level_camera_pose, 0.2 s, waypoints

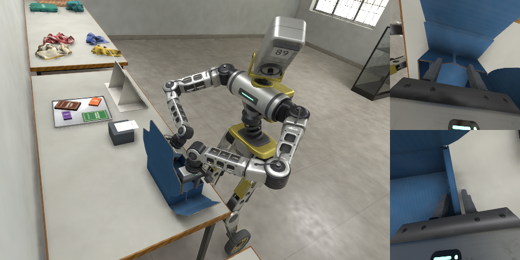R -51 866 904, -50 86 -11, -51 -20 84, 32. L 88 806 693, -2 100 0, -86 -2 -51, 59. Base. Camera 892, 8 58 81, 99 -14 0
R487717476450586489449480584032 L522701423498600500414498449059 B500500500

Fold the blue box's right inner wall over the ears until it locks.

R488720474460589477449499586032 L522705422500600500414500448060
